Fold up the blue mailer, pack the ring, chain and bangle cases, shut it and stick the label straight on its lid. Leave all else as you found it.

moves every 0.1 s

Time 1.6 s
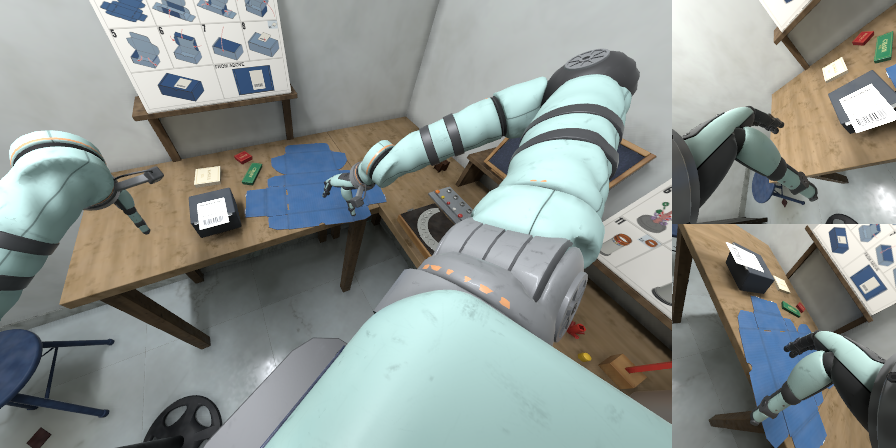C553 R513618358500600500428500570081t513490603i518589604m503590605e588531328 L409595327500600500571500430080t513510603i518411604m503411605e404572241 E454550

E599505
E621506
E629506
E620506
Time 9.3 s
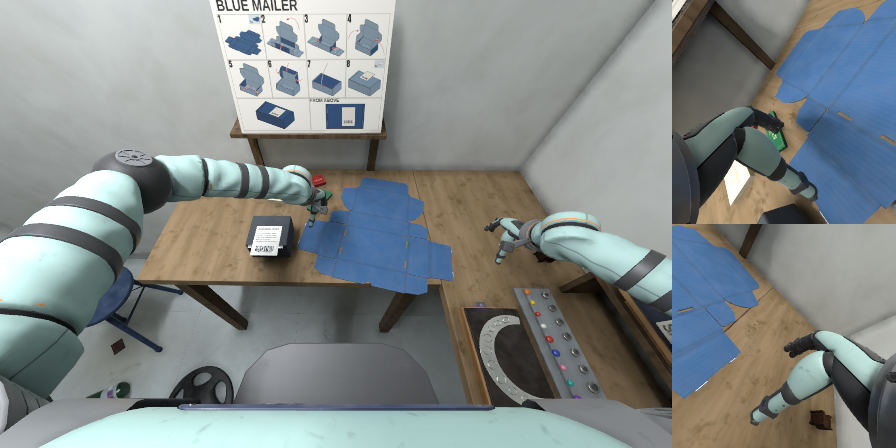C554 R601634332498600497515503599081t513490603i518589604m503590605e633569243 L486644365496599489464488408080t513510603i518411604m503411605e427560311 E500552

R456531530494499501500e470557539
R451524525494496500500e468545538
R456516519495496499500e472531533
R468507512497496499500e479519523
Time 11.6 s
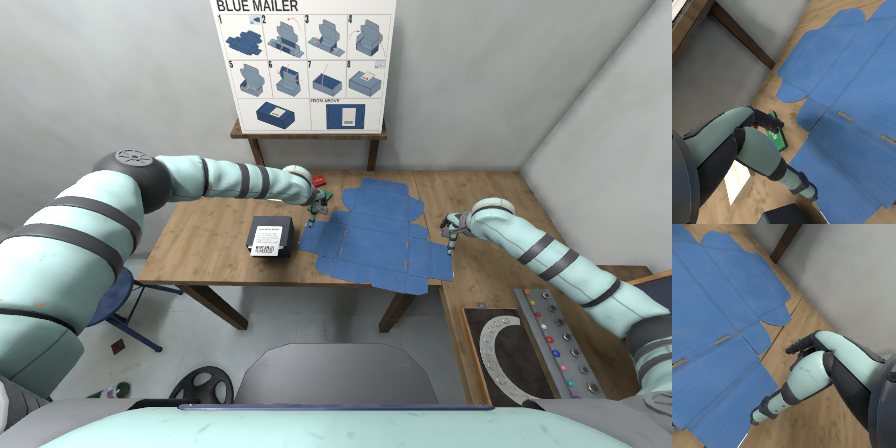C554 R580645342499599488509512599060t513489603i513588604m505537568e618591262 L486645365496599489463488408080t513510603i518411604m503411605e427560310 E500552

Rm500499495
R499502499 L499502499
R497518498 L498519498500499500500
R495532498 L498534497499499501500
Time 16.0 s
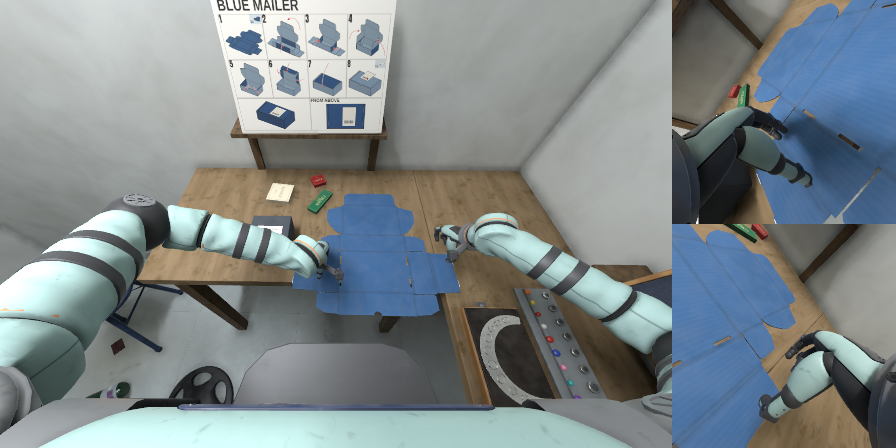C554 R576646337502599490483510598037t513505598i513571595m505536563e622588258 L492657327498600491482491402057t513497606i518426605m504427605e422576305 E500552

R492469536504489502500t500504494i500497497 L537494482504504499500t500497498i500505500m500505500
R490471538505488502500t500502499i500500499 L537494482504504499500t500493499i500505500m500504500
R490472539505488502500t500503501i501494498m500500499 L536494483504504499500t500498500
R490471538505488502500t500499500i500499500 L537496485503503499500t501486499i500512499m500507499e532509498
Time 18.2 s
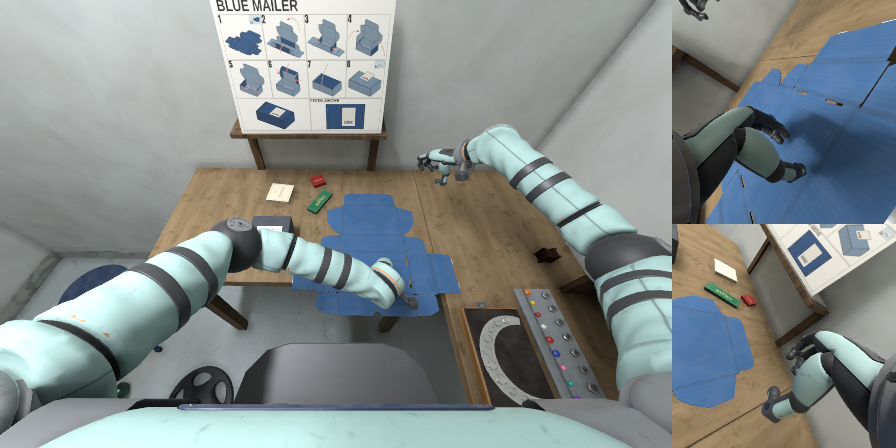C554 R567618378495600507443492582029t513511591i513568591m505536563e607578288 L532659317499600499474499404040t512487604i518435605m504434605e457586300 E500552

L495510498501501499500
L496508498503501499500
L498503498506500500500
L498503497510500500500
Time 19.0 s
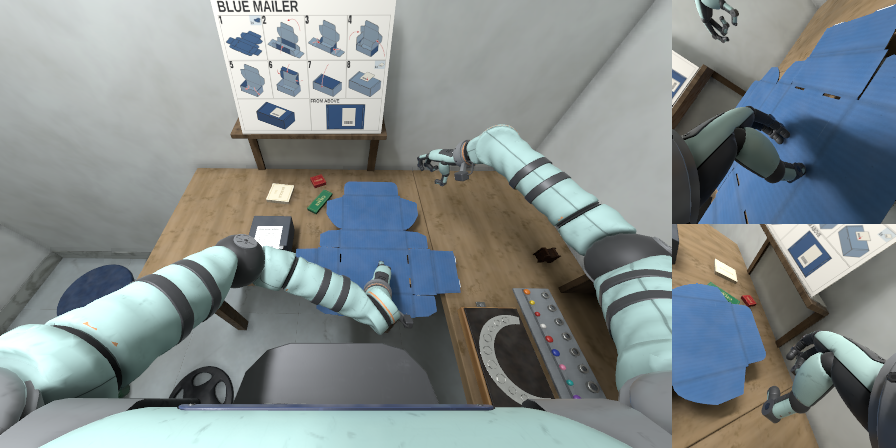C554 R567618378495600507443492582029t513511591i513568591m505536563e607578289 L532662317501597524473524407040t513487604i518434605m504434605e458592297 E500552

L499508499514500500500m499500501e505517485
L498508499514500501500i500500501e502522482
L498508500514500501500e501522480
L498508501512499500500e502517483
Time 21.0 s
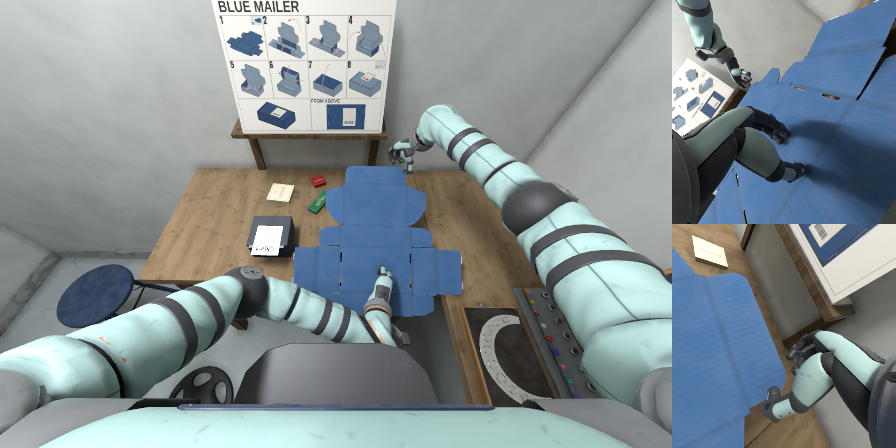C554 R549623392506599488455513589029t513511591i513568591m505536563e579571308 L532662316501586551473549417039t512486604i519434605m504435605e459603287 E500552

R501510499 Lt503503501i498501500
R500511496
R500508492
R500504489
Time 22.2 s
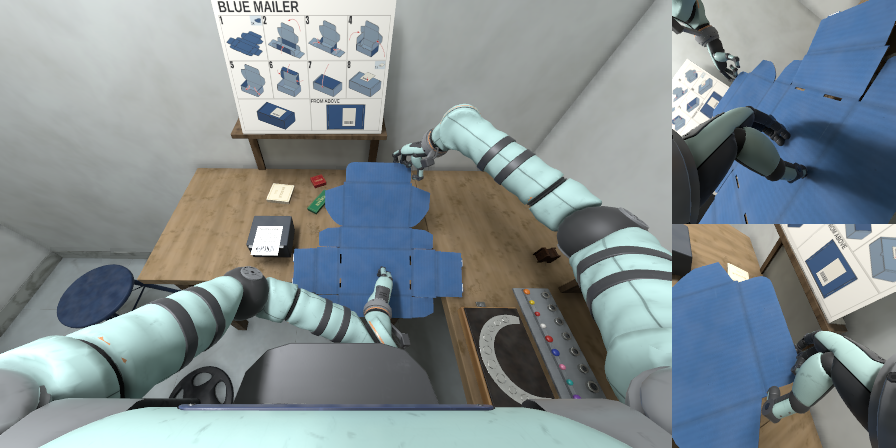C554 R550612375505600496441506580032t513511591i512573592m505537562e598574298 L532662315501586551472549417040t513490605i518437605m504438605e459603287 E500552

R504486469499475501500i501492498 Lm499496501
R504491472498473500500i502490498m499499499 L498505506t503498500i500496500m499495501
R504496477498473500500 Lt500495499i500500501m500498500
R504500481498473500500i502489497 Lt500487499i500505500m500501500
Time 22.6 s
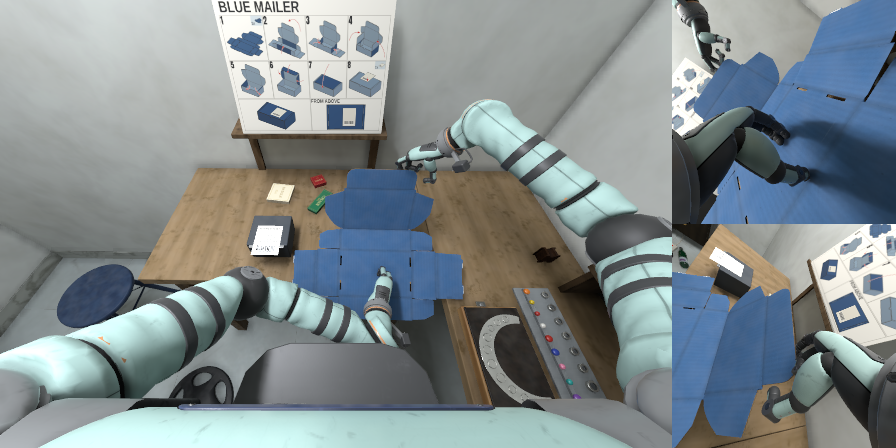C554 R552607364506600498415506552029t513511591i513569591m505535560e606572294 L532662316501587550472548417045t514493604i518436605m503436605e459603287 E500552

R504500485498472499500 Lt500478497i500512498m500505499
R505500487498472499500m500500502 Lt500475496i500513497m500506498
R503499489498473500500i500501501m500500502 Lt500481497i500510498m500503499
R502500491498474500500i499504502m501501502 Lt500493499i500504500m500499500
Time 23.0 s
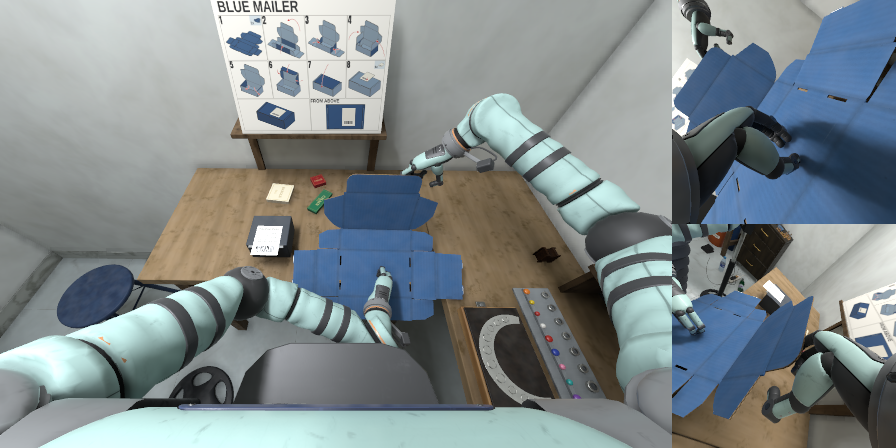C554 R553607358507600499401507513026t513511591i514563590m504536562e605572294 L532662316501586551473549417019t513473602i518443604m503441604e459603287 E500552

R502508493497477498500i499505502 Lt500502501i500498501m500497501
R502518496495480497500i499504501 Lt500506502i500497501m500496501
R501527500493488496500i500503501 Lt499508502i500495501
R501535503493496496500 Lt499510502m500497501
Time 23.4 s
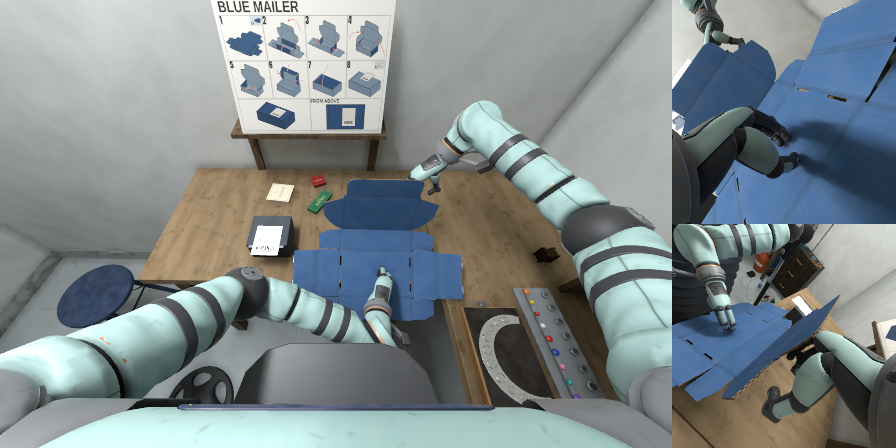C554 R555617356512599493401511488029t513511591i513568592m505536563e599573298 L532662316501586551473550418020t514473602i518442604m503439604e459603287 E500552

R501537503494500497500 Li500494501m500497501
R501538502495501498500i500499500 Lt499511502
R500538500496501498500 Lt499511502m500496501
R500537499498500499500 Lt499511502i500493501
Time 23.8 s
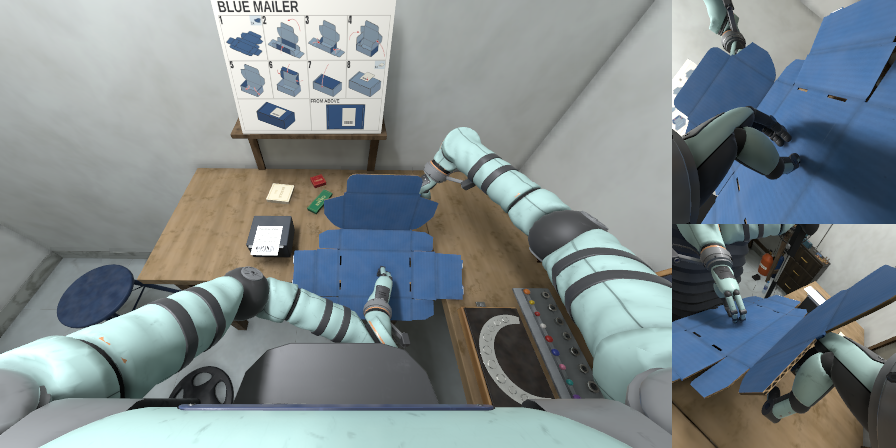C554 R555634356514598485401512488029t513511591i513568592m505537563e591579300 L532662316501586551473550418022t514475602i518442604m503438604e459603287 E500552

R500530500499500499500 Lt499511502
R499522500
R499516497
R499512495 Lt499510502
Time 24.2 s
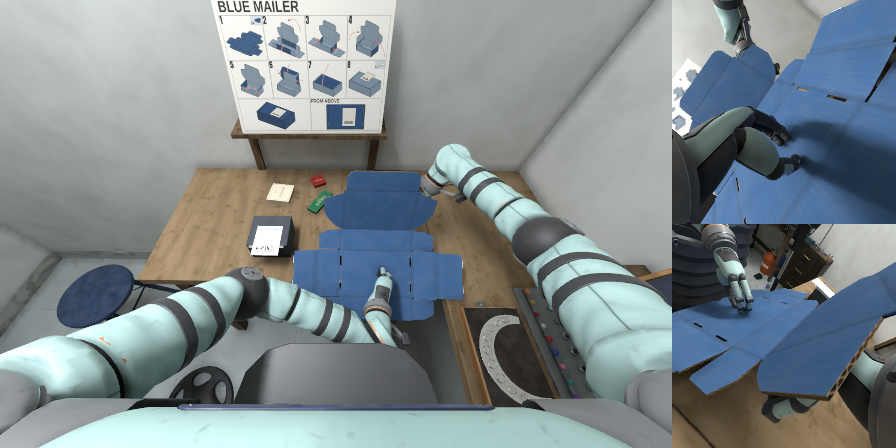C554 R556644355514598484402512488029t513511591i513568592m505537563e586583300 L532662316501586551473550418024t513476602i518442604m504438604e459603287 E500552

R499510494
R499509493
R500506496
R500502499
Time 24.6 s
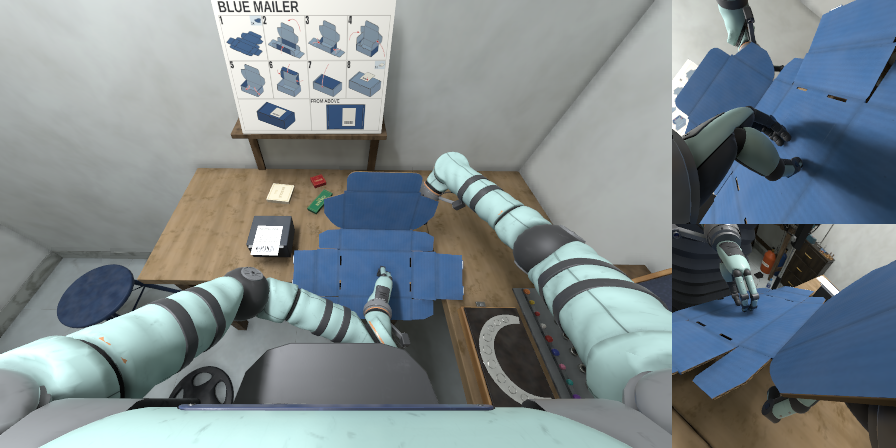C554 R555647353514598484402512488029t513511591i513568592m505537563e587585298 L532662316501586552473550418027t513479603i518441604m504438604e459603287 E500552

hold
hold
R500502494 L497504505494500500500e496500502
R500505488501501500500 L497504506489500501500e491500503
R499506492502501500500i500500499 L498504506488500501500
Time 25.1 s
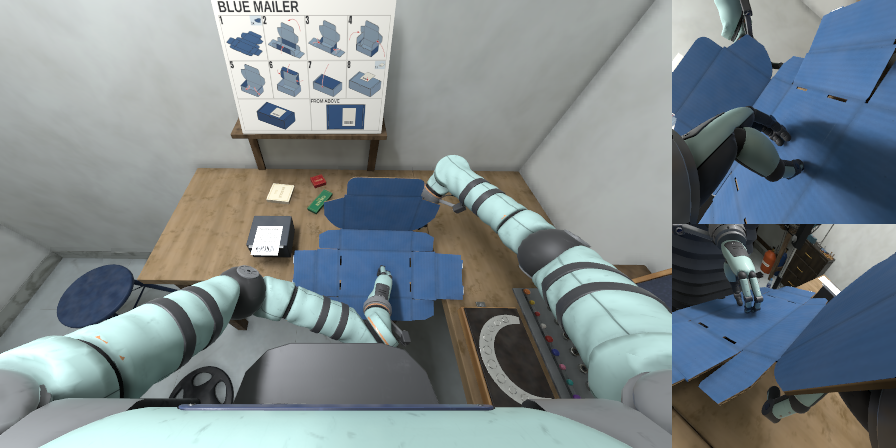C554 R556648351514598484401512489029t513511591i513568592m505537563e590587296 L532662316501589545472543414030t513483604i518441603m504438603e457603287 E500552

R499507498 L498504506488500501500
R499509501502499499500 L498504506487500501500
R498509502i500501500 L497505506487499500500
R498508501502499499500 L497505505488499500500
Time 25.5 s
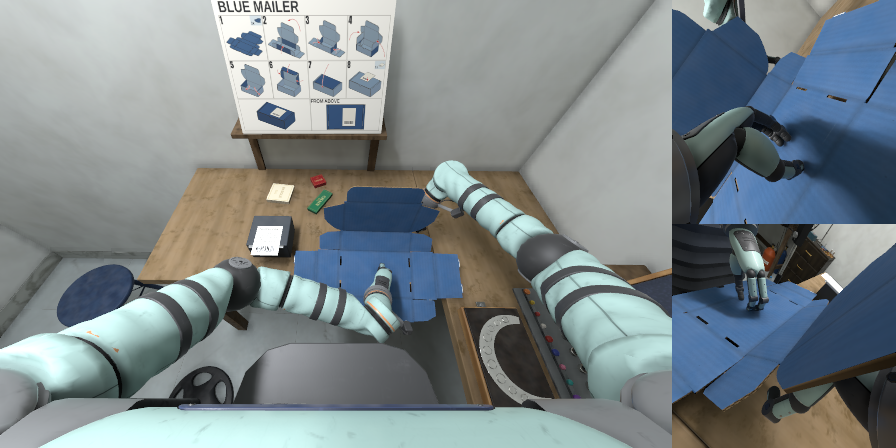C554 R555651351514598485401512489029t513511591i513568591m505537563e589588295 L532662316501596528472527408030t513483604i518442603m503438603e455601291 E500552

R498508500 L498505505488500501500
R498508499502500499500 L498505505488500501500
R498508499502500499500 L498505504488499501500e500492507
R498508499503499499500 L498505504487499501500
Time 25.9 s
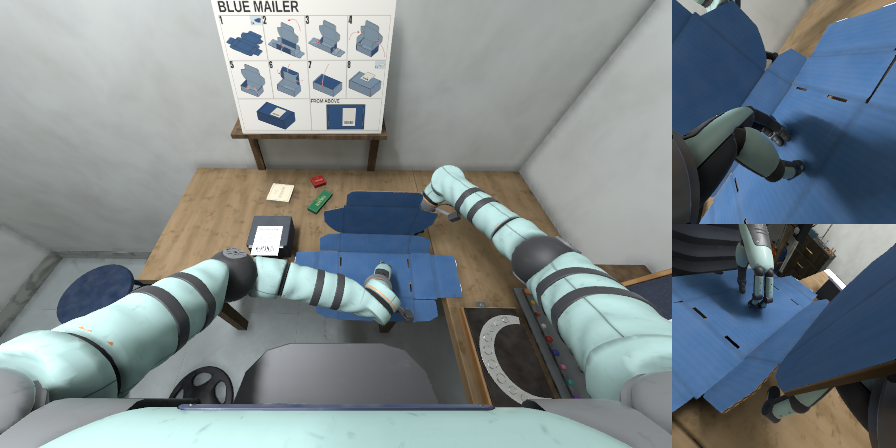C554 R555655351514598487401513489029t513511591i513568591m505537563e588590295 L532662317501599511472511405030t513483604i518442603m503439603e454597294 E500552

R498507499 L498505504487500501500
R498504499 L497504503488500501500
L497503502489499500500
Li500493502
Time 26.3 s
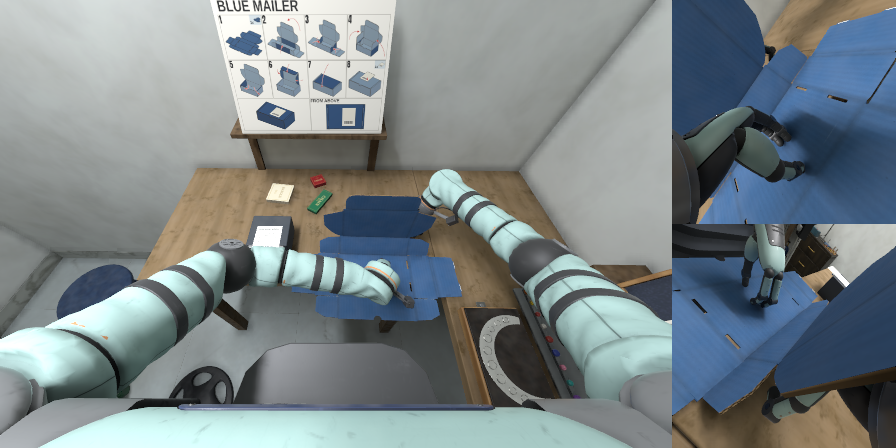C554 R554657350515598489402513489029t513511591i513568591m505537563e587591294 L532662317500600493472493404032t513485604i518442603m504439603e453595296 E500552

L498503501498500501500t500502500i500491502m500495502
L498503500499500501500i500489502m500494503
Ri500500501 Li500487502m500492503
R499498499 Li500486502m500492503
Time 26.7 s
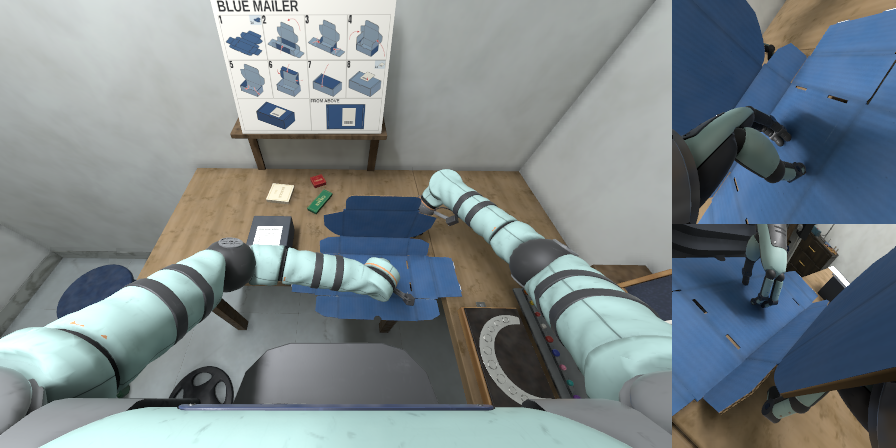C554 R555657350515598489402514489029t513511591i513568591m505537563e587591294 L532661317500600492472492404034t513487604i518441604m504438604e453594296 E500552

R499496497502500500500 Li500486502m500491503
R499494494503500500500 Li500485502
R499492489505500500500 Li500485502m499490503
R499490485506500500500 Li500484501m499490503
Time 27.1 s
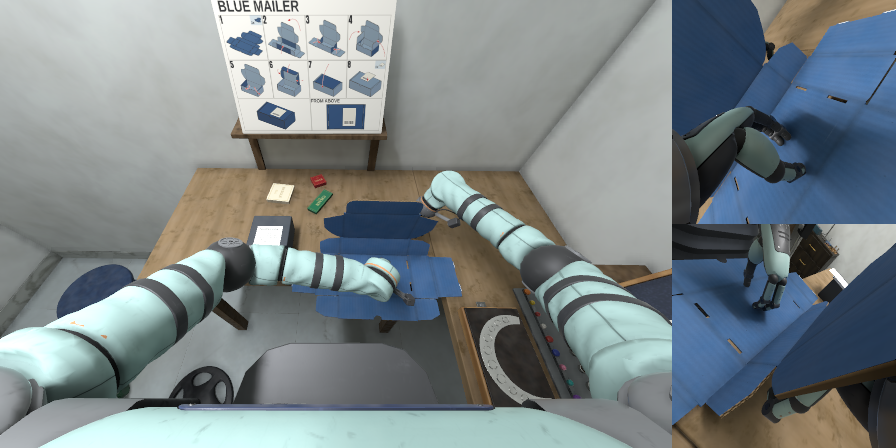C554 R555655348515599493402514490029t513511591i513568592m505537563e593592290 L532661317500600492472492404036t513487604i518439605m504437605e453594296 E500552

R499491483506500501500i500500499 Li500484500m499490502
R498493482505500501500 Li500484500m500490502
R495496483503502501500 Li500484500m500490502
R493498483502504501500 Lm500489502
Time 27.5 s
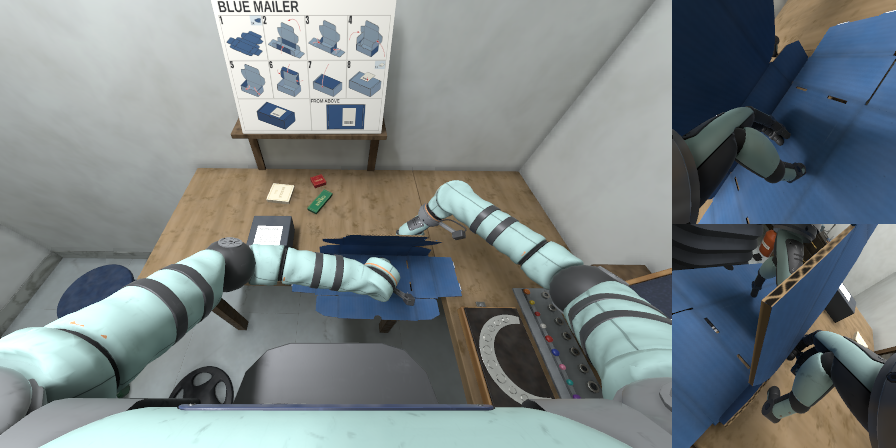C554 R553653341515599501401515493029t513511591i513567591m505537563e602593282 L532661317500600492472493404039t513487604i517435606m503436605e453594297 E500552

R491500484500506501500
R489502485499508501500i500502500 Li501486499
R488503486500510500500
R489504486500511500500
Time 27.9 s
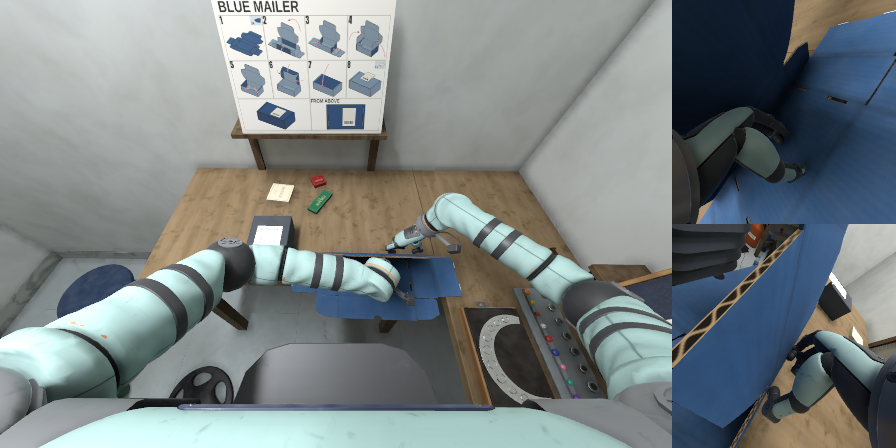C554 R549653335514599500401514506028t513511591i513566591m505537563e605595277 L532661317500600492472493404042t513487604i518431605m503435605e453594296 E500552

R493505488499507500500i500503501
R497505490i500503501 Li500492500
R498505493i499504501 Li500493500
Li500494500
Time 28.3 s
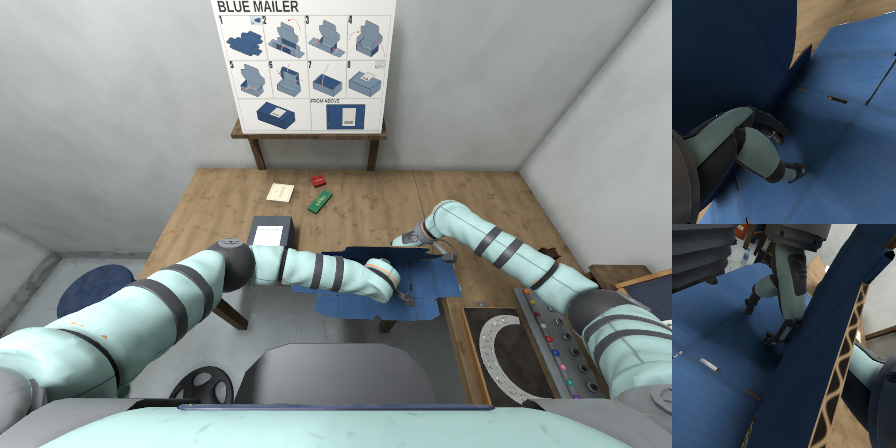C554 R548654332514599499402514513028t512511591i513567590m505537563e607596274 L532661317500600493472493404042t513487604i518430605m503435605e453595296 E500552

Li500495500
R498503496t502500500i500504502 Li500496500
R498501501 Li500497501m500489502
R500498507500497500500i499505502 Li500498501
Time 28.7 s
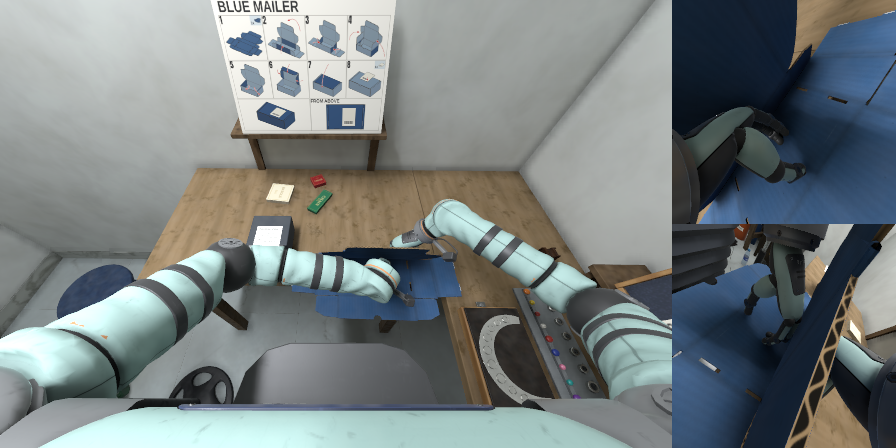C554 R548654333514599498402514512029t513511591i513568591m505537563e606596275 L532661318500600493472494404042t513487604i518430606m503434605e453595296 E500552

R506496515500492500500
R513497523499488499500 Li500499500
R515499528498489499500i500498499 Li500501500
R512502528497492500500t500502500i501497500m500500499
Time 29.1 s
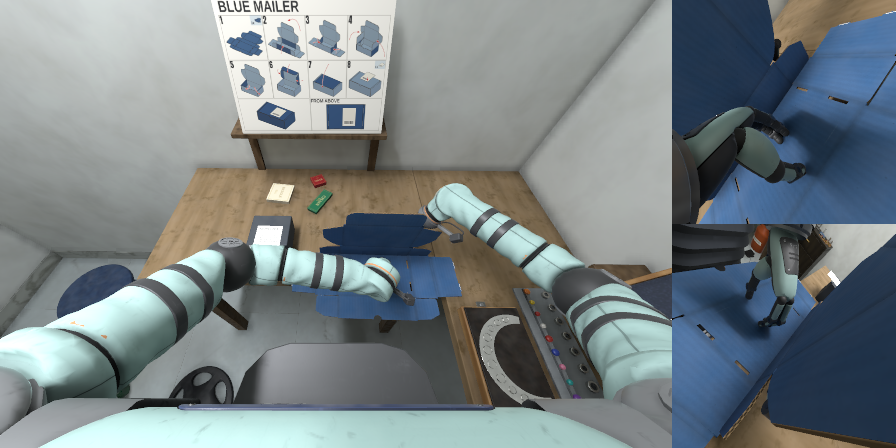C554 R553653342514599498401514497030t514511591i512571592m505537563e602593282 L532661318500600493472493404042t513487604i518431606m503433605e453594296 E500552

R506504522496496500500t500504500i501494500m500500498 Li500502500m500491501
R502503516496498499500t499500500i500498500m499500500
R500501508t499498500m500500501 Li500502500
R499499502i500501499m500500501 Li500502500m500492502
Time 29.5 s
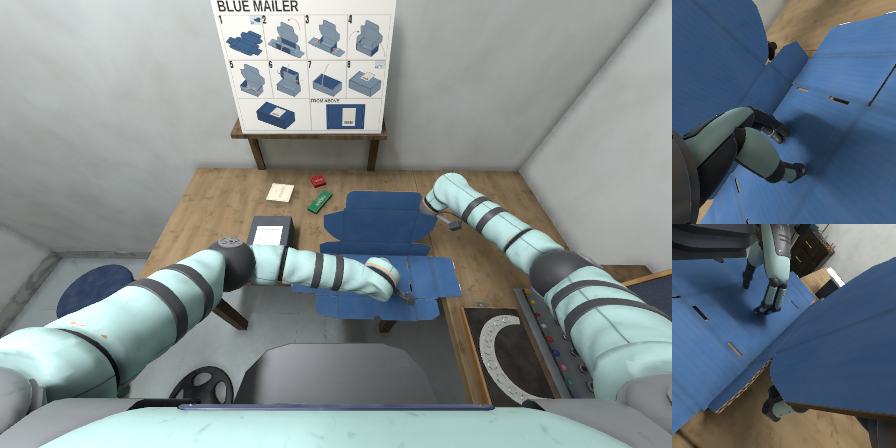C554 R554655348514599494401513493028t513511591i513568592m505536562e595592289 L532661318500600493472493404042t513487604i518432605m504433605e453594296 E500552

Li500502500
Li499503500m500493502
R501499500500501500500
R511499504500503501500 Li499504500m500494502
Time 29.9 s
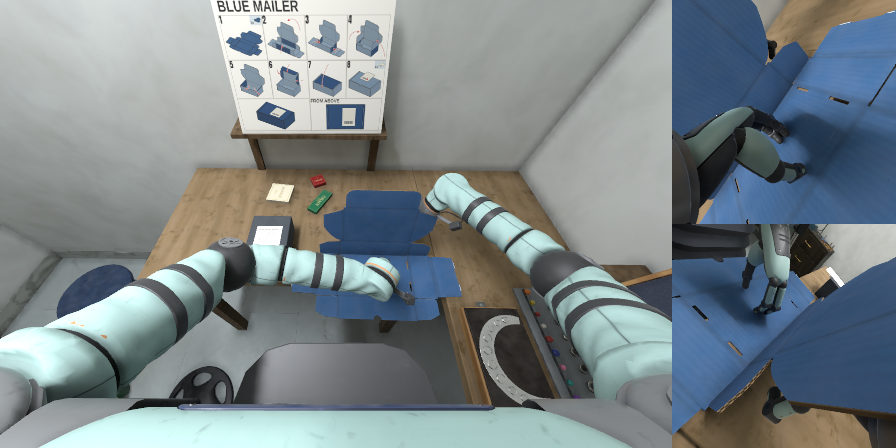C554 R555655348513599494401513494029t513511591i513568591m505537563e595592289 L532661318500600493472493404042t513487604i518432605m503433605e453594296 E500552

R523499508501505502500
R538498507502509503500 Li499505500
R550497502504514503500
R552496491505518504500 Li499505500m500494502
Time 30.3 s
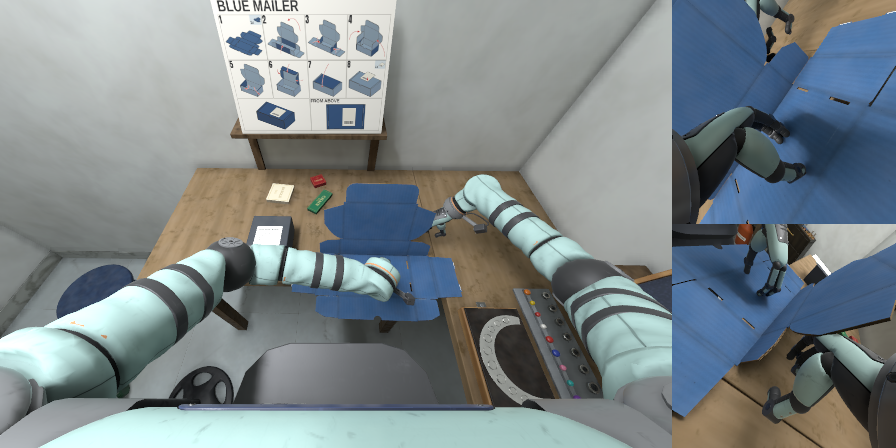C554 R573654350508600496401508512029t513511591i513568591m505537563e601591284 L532661318500600493472493404041t513487604i518433605m503434605e453594296 E500552

R546494480506520506500 L497504499t500504500i499501500m500490502
R529490464506522508500 L497499499498501501500t500509500i499494500m500483501
R510488450505523511500 L495493500498503501500t500514500i499486500m500475500
R494489445506521513500 L492491504499512500500t500517500i500481500m500469497e488487512
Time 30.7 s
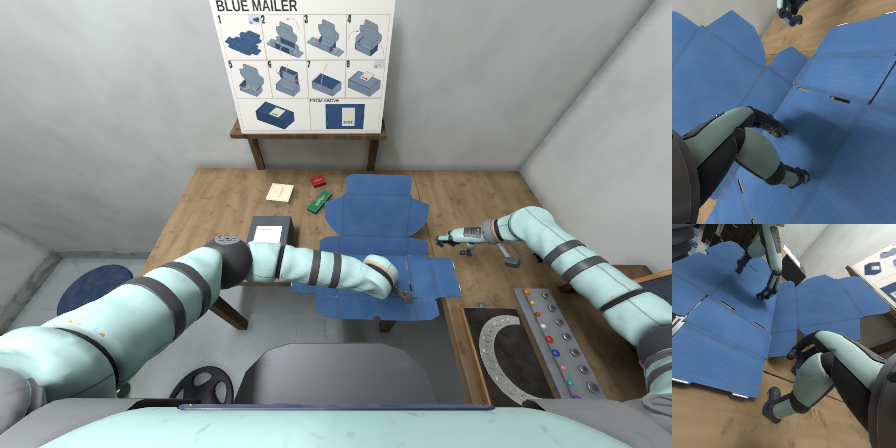C554 R583650333494600504410493544029t513510591i513568591m505537563e619591258 L530659318499600492467492406066t512497604i517423606m503415606e451594297 E500552

R483493446507520513500e519498429 L488491507500521500500t500516499i500484499m500484498e481481516
R472499450507518512500e506503437 L486493508501524500500m500498500e480481514
R463504455507515511500e493512443 L486496509501524499500m500506501e481481512
R459507457508514510500 L486498509500525499500m500506501
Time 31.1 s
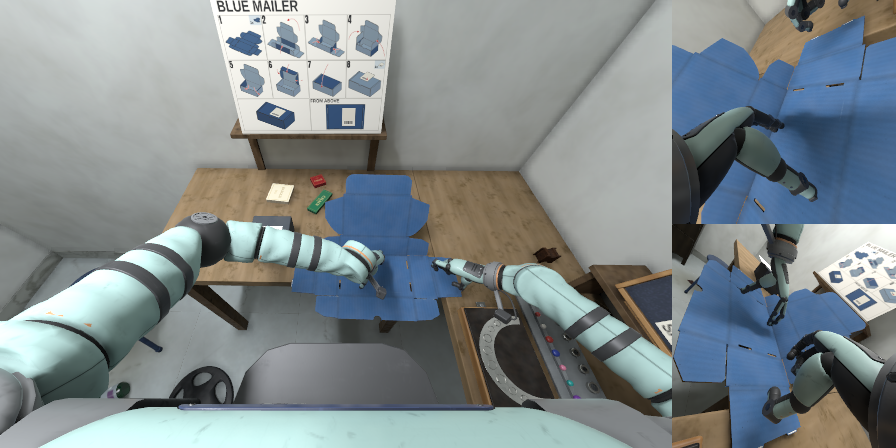C554 R571651313481596519427474563029t513510591i513568591m505537563e623592230 L525658322497600494436493423080t512511603i517413605m503408605e443586303 E500552

R458508458509514510500 L487498509500525500500
R458507460509514510500 L487498509500525500500i501498499
R456507463509512510500 L487498508501524499500m500501500
R452509471511507510500 L488498507501520499500
